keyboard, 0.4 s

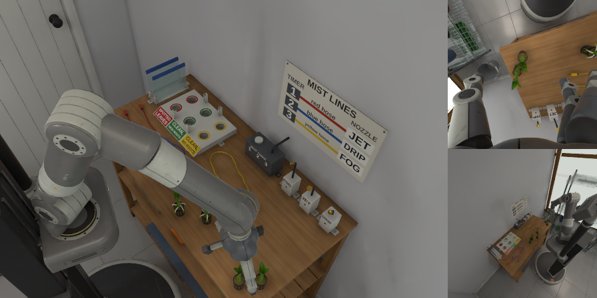R 51 1044 462, 6 100 2, -30 0 95, 152, tips 0 -91 176, 30 125 157, 0 89 178, -30 123 158. Camera 1258, 0 77 64, 100 0 0

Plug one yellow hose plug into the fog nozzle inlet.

> d23 r8 w63 e18 x29 thumb 0 14 0 middle 0 -18 0
